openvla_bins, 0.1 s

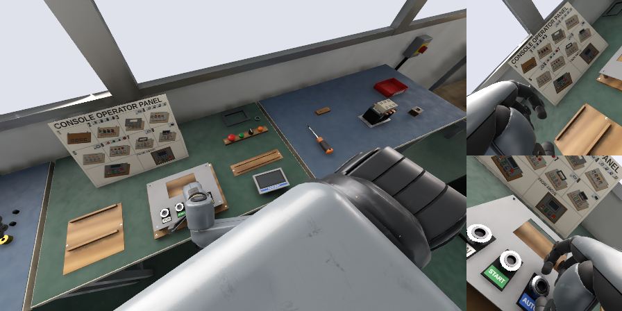R -149 177 661, 1 52 85, -46 -75 47, 18, tips 17 22 108, 26 71 109, 6 44 75, -13 41 66. L -530 204 373, 0 54 84, 14 83 -53, 19, tips 18 -21 108, 26 -70 109, 6 -44 75, -13 -40 67. Base. Head -33 57. Camera 715, 0 -54 -84

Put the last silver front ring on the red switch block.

133 118 129 128 129 130 63 128 128 128 128 128 128 128 128 128 128 128 128 128 128 128 128 128 128 52 128 128 128 128 128 128 128 128 128 128 128 128 128 128 128 128 128
